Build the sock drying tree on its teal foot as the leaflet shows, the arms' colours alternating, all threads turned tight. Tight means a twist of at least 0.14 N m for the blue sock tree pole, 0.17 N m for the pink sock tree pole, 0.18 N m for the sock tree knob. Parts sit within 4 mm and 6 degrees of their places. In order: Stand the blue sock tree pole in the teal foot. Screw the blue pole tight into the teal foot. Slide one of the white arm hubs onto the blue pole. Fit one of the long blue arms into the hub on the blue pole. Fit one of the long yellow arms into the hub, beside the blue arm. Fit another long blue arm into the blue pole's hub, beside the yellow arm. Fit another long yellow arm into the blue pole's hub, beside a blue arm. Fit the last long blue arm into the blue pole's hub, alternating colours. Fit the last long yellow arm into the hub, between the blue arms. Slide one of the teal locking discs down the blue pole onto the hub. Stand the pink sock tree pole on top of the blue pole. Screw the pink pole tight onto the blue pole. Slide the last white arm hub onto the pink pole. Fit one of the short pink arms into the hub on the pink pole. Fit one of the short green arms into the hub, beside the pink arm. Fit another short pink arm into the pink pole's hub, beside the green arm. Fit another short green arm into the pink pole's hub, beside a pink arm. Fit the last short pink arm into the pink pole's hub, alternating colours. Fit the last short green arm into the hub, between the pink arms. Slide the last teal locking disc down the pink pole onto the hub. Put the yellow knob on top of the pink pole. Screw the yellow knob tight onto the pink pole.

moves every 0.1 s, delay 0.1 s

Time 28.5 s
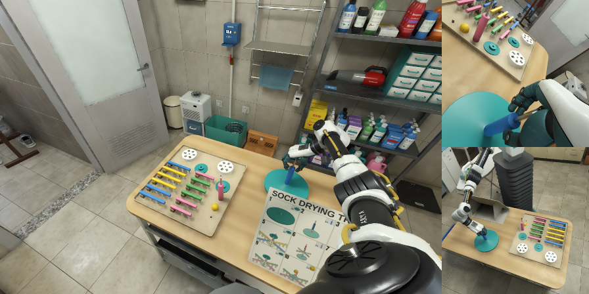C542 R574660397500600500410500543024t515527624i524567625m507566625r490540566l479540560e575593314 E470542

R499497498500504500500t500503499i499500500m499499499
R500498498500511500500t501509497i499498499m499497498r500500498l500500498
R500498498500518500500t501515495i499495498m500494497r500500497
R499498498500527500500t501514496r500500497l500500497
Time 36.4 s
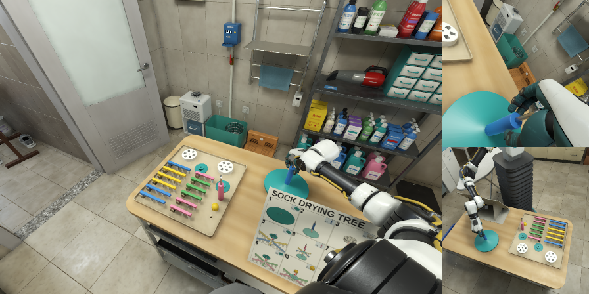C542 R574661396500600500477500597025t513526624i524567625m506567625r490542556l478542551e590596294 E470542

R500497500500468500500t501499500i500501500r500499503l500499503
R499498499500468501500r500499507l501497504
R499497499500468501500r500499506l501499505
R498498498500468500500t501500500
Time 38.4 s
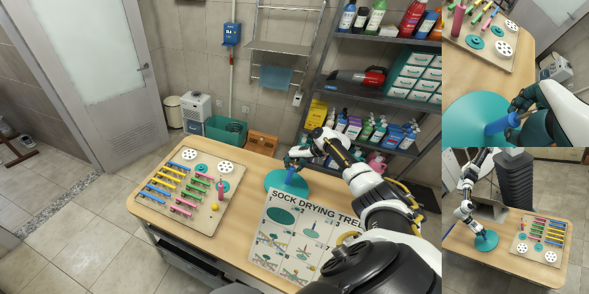C542 R574661397500600499425500566018t515531624i523564625m506563624r490540563l479539557e582594307 E470542

R498497498501534500500r500500497l500500498
R498497499500533500500t502517495r500500497l500501498
R498497499500533500500i498491498l501501498
R498497499500534500500t503516495i498492498m499492497r500501497l500501498
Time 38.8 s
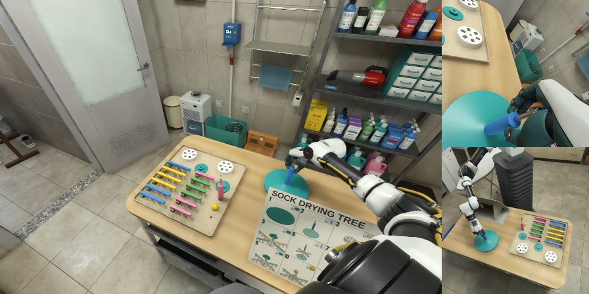C542 R574661396500600500461500592017t514531624i524563625m507563625r490540559l479540554e590592297 E470542

R498497499501536500500t503515496i499493498l500501498
R499497499500537500500t503513496m500493497
R499497499500542500500t503512497i499494498m500494498r499501499l500501499
R499498499500548499500t503511497l500501499
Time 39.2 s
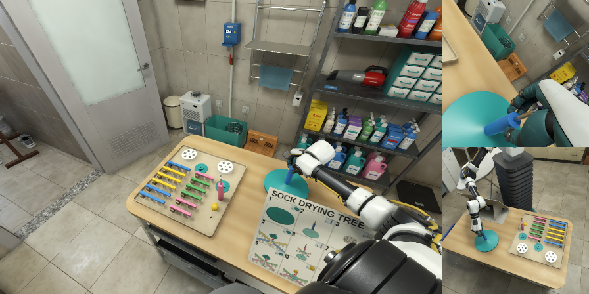C542 R574661396499600500507500600018t515530624i524563625m506563625r490541557l479541552e589598293 E470542

R498497499500542499500r500501499
R498497499500525499500t502510497i499495498m500495498r500502499
hold
hold
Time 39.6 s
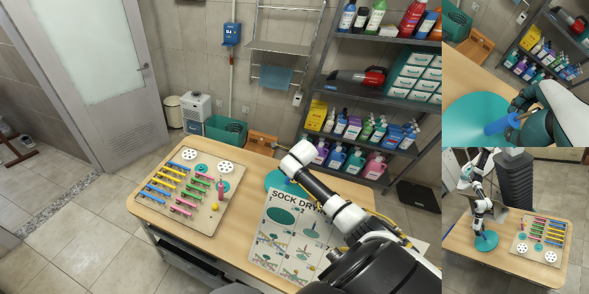C542 R574661396500600501549499587018t515530624i523564625m506563625r490543556l478542551e579608294 E470542

Rt503511497i499494498m500494497
Rt502509498i499495499m500495498
R499497499500498500500t500503499i500498499m500498499
R499497499500492500500t500499500i500501500m500501500
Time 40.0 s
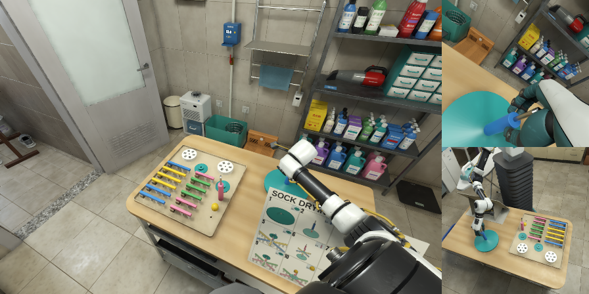C542 R574661396500600500549500587018t515530624i523564625m506563625r490543556l478542551e578609294 E470542

R499497499500475500500t500497500i500503500m500503500
R500498499500458500500t500497500i500503500m500503500
R500498499500453500500i500501500
R500498499500459500500
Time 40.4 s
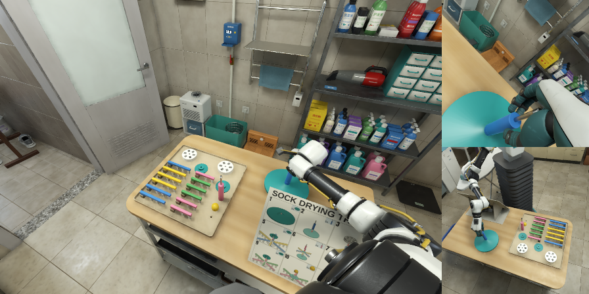C542 R574661397500600500507500600025t515527624i524567625m506567625r490543556l478542551e588600293 E470542

R500498499500464500500m500501500r500498502l500499502
R500499499500466500500t500499500r500499504l500499503
R500498500500467500500i500501500m500501500r500498507l501498505
R500498500500468500500l500499503
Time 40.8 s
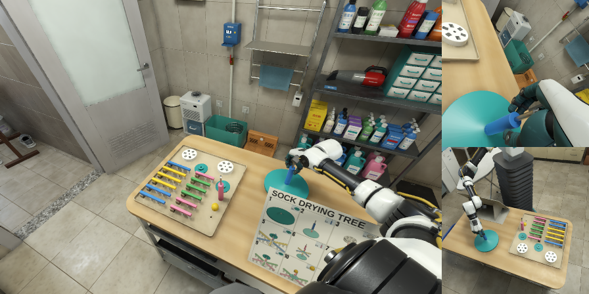C542 R574661396500600500466500594026t515526624i523567625m506567625r490542559l478541553e591594295 E470542

R499498499500467500500r500500503l501498503
R499498499500468501500r500500502l501499503
R498497499500469501500r500500502
R498498499500470500500r500500502l500500502
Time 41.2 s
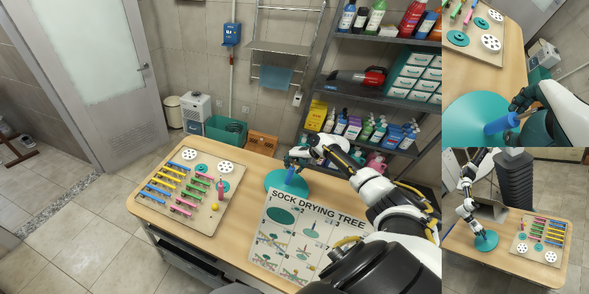C542 R575661397500600500431500572027t515526624i523568625m506568625r490541564l479539558e587593302 E470542

R498498499500470500500r500500502
R497498498500477500500r500499501
hold
R499498496500496499500
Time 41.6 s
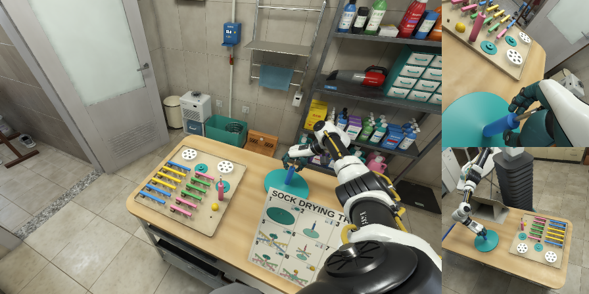C542 R574661397499600500410499544027t515526624i523568625m506568625r490540566l479539559e575593314 E470542

hold
hold
Rt500504500i500496500m500495500
R499497499500501500500
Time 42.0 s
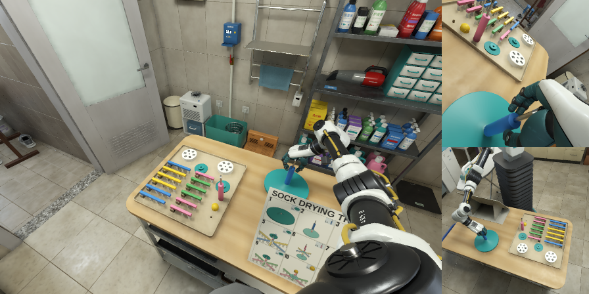C542 R574661397500600500410499543027t515526624i523568625m506568625r490540566l479539559e574593315 E470542

R499497499500502500500t500504500i500496500m500495500
R499497498500504500500t501504499i500499500m500499499
R500498498500511499500t501514496i499495499m500495498r500501498l500500498
R500498498500519499500t502523492i499491497m500491496r500500497l501500497
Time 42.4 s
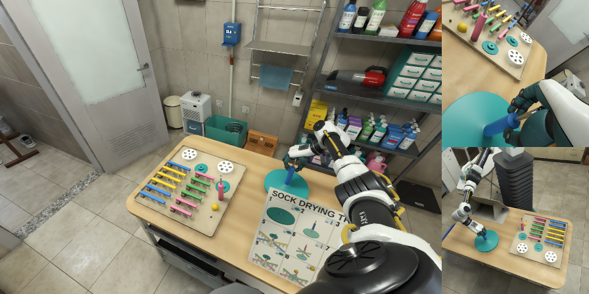C542 R574661397500600500411499546020t515529624i524564625m506563625r490540566l479539559e575593314 E470542

R500498498500527500500r500500497
R499497498500531500500t502520493i498489496m499490496r500500497l501501497
R499497498500534500500t503518494i498490497r500500497
R499498498501534500500t502517495i498491498m499491497r500500497l500500498
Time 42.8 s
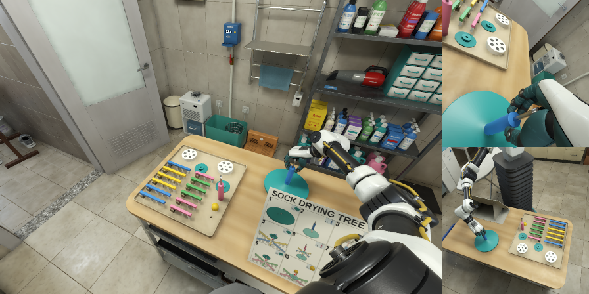C542 R575661397500600499433501574017t514531624i524564625m506563625r490540562l479540555e585593304 E470542

R499498498501533500500t502516495m500492497r500500497l500500498
R498498499501532500500t502515495l500500498
R498498499500534500500t502514496i499492497m500493497r500501497l500501498
R498498499500536500500t502513497i499493498m500494498
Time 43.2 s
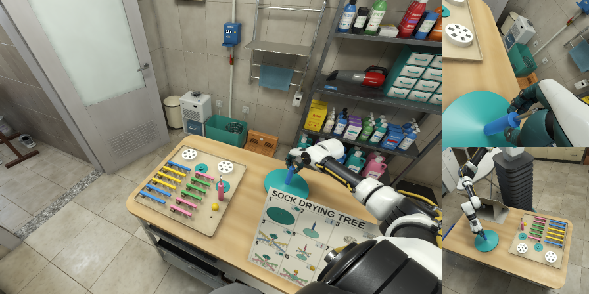C542 R574661397500600500471500596017t515531624i523564625m506562625r490540559l479540553e591593296 E470542

R499498499500537500500t502512497l500501499
R499498499500542500500i499494498r499501499l500501499
R499498499500548500500t502511497m500495498
R498498499500542500500t501510497i499494498r500502499
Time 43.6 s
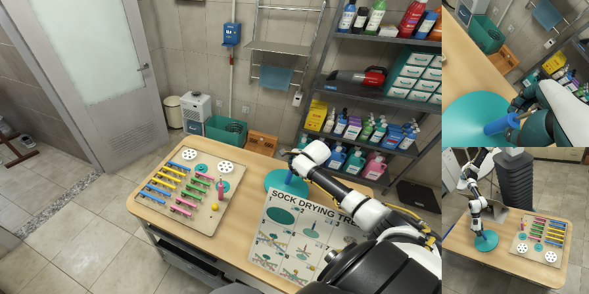C542 R574661396500600500531500595018t515530624i524564625m506563625r490542556l478541551e584604293 E470542

R498498500500524499500
R499498500500509499500
Rt502511497
Rt503512497
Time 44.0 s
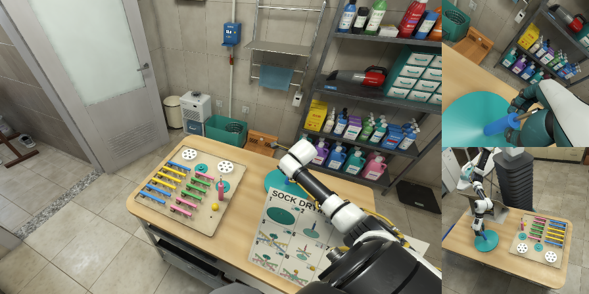C542 R574661397500600501550499586018t514530624i523563625m506563625r490543556l478541551e578609294 E470542

R499498499500499500500t502509498i499496499m500496499
R499498499500497500500t501503500i500499500m500499500
R499498499500491500500t500499500i500501500m500501500
R499498499500474500500t500497500i500503500m500503500
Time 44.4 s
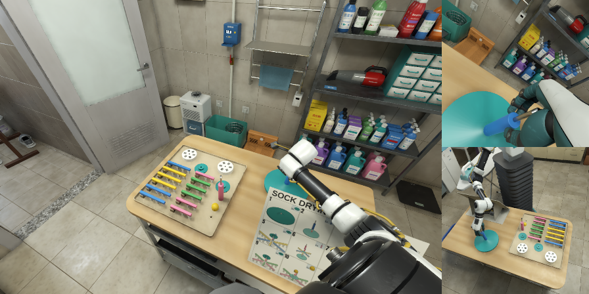C542 R574661397500600501548499588019t514529624i524564625m506563625r490543556l478541551e578609294 E470542

R500498499500458500500t500497500m500503500
R500498499500454500500
R500498499500459500500m500502500r500499501l500499501
R499498499500463500500r500499502l501498503
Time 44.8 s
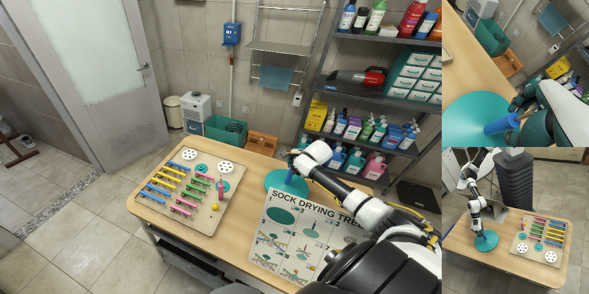C542 R574661397500600500500500600025t514526624i523567625m506566625r490543556l478541551e588600293 E470542

R500498499500466500500i500501500r500498506l501498505
R499497500500467501500t501499500r500499504
R500497500500467501500
R499498499500467500500r500498503l500500502
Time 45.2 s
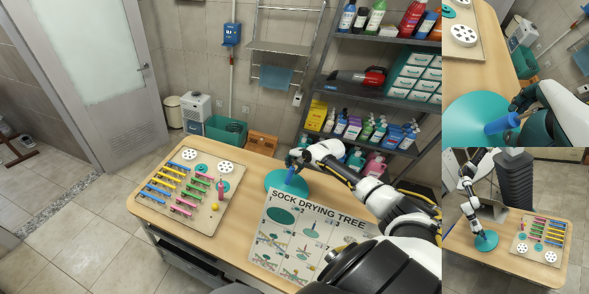C542 R574661397500600500457500590027t515526624i523568625m506568625r490541561l479539556e591593296 E470542

R499498499500468500500r500498503
R498498499500469500500r500499503l500500502
R498497499500470500500l500500502
R498498498500471500500r500501501
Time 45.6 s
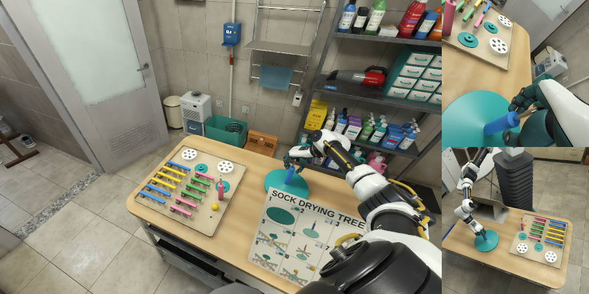C542 R575661397500600500421500561027t515525624i523568625m506568625r491539565l479539558e582594307 E470542

R497498498500478500500r500501501
R497498497500488500500
hold
hold
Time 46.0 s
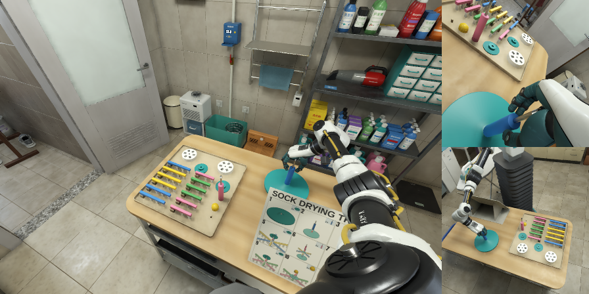C542 R574661396500600500410499544027t515525624i523568625m506568625r491540565l478539559e575593314 E470542

R500497497500500500500
hold
hold
R498498499t500505500i500496500m500495500
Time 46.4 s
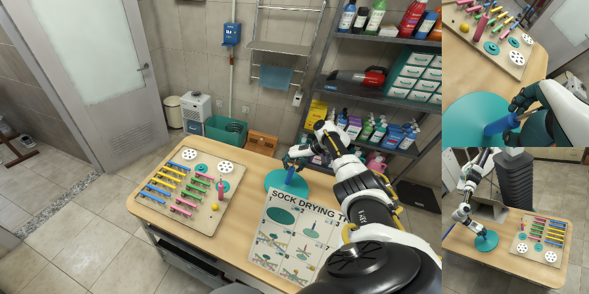C542 R574661397499600500410499543027t515525624i523568625m506568625r491540566l478539559e574593315 E470542

hold
R498498499500502500500t500505500i500495500m500496500
R498497498500504500500t500503499i500500499m500500499
R499497498500511499500t501510497i500498499m500497498r499500498l500500499
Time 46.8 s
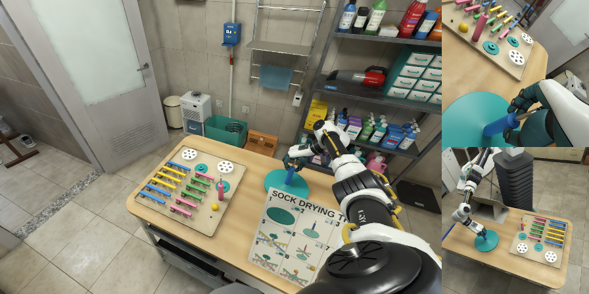C542 R574661397499600500411500546020t515528625i524564625m506563625r491540566l478539559e574593314 E470542

R500498498500519499500t501516495i499495498m500495497r500500497l501500497
R500498498500527500500t502517494i499493498m500494497r500500497
R499498498501532500500t502517494i499492498m500493497r500500497l501501497
R498498498501534500500t503518494i499491497m500492497r500500497
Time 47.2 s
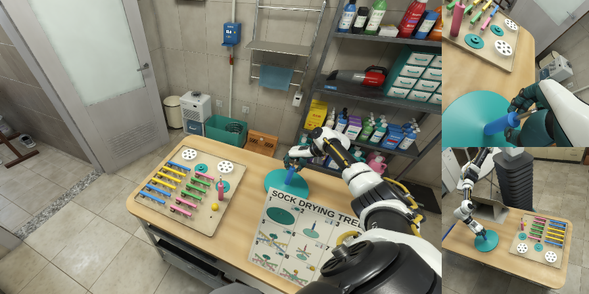C542 R575661397500600499426501567017t515531624i524564625m506562624r490540562l479539556e582594307 E470542

R498498498501534500500t503518494r500500497l500500498
R498498499500534501500t503516495i498492498r500500497l500500498
R497498499500533500500t503518494i498492498l500500498
R497498499500534500500m499492497r500501498l500501498
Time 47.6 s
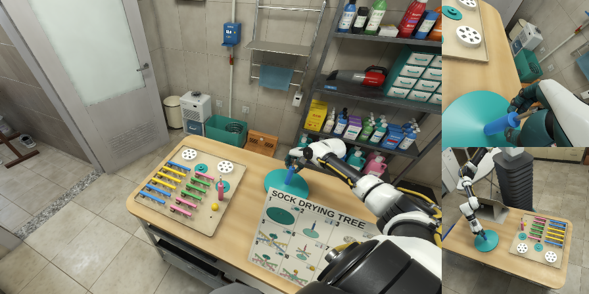C542 R574661397500600500462500592017t514531624i524563625m507562624r490540559l479540553e590593297 E470542

R498498499501536500500t504517495
R498498500501538500500r499501499l500501499
R498498500500542499500
R498498500499548499500t504516495m500493498r500501499l500501499
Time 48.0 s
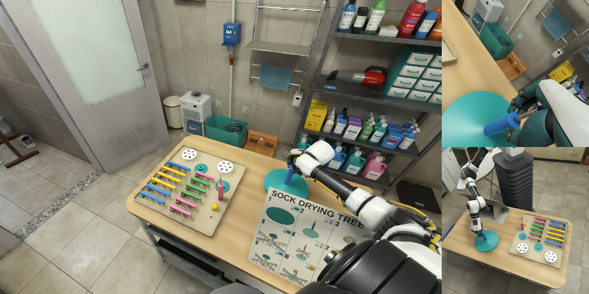C542 R574661397500600500515500599017t514531624i524563625m506562624r490541557l478541552e586601293 E470542

R498498500500541499500i499493498
R498498500500524500500r500501499
Rt504515496r499501499
Rm500494497
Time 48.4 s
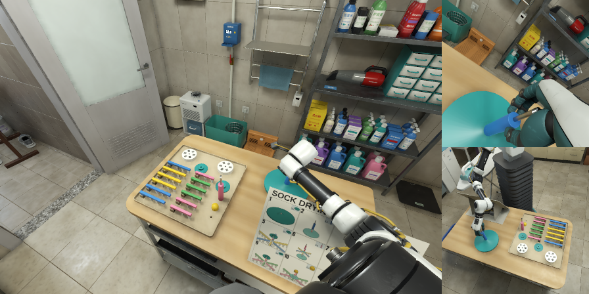C542 R574661396500600501550500587017t514530624i524563625m506562625r490542556l478542551e578609294 E470542

Rt504514496
Rt503510497i499496499m500496498
R498498500500497499500t501503500i500499500m500499500
R498498500500490499500t500499500i500501500m500501500
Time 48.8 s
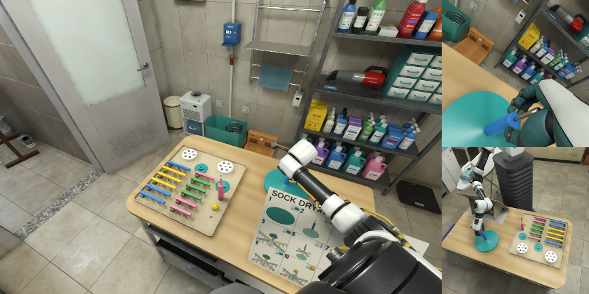C542 R574661397500600501550500587018t514530624i524564625m506562624r489542556l478542551e578609294 E470542

R499499500499473500500t500497500i500503500m500503500
R499499500499457500500i500503500
R500498499500454500500i500501500
R501498499500460500500
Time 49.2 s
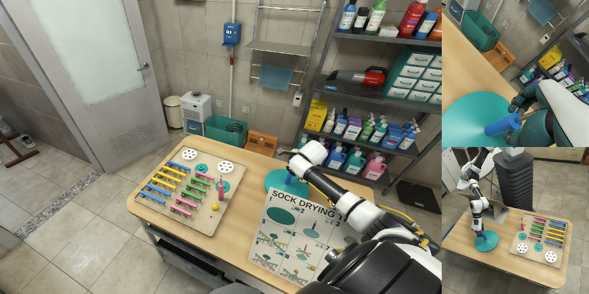C542 R574661397500600500513500599024t514527624i524567625m506566625r489542556l478542551e585603293 E470542

R501498499500464500500t500499500m500501500r500499502l500499501
R500499499500466500500t501499500i500501500m500502500l500500503
R500498500500467500500r500499506l500499504
R500498500500467500500r500499504l501497504
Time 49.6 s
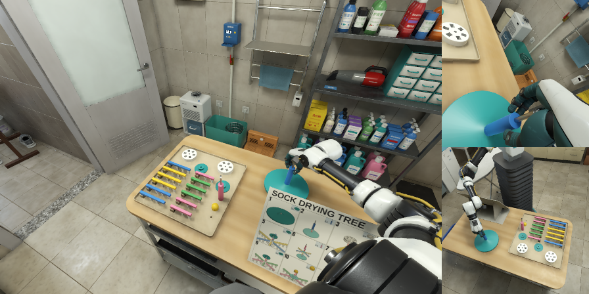C542 R574661397500600500465500594026t514526624i524567625m506567625r490541558l478541553e590594295 E470542

R499497500500467500500l501498505
R498497499500468501500r500500502
R498498498500470501500
R499498498500471500500r500500502l501500502
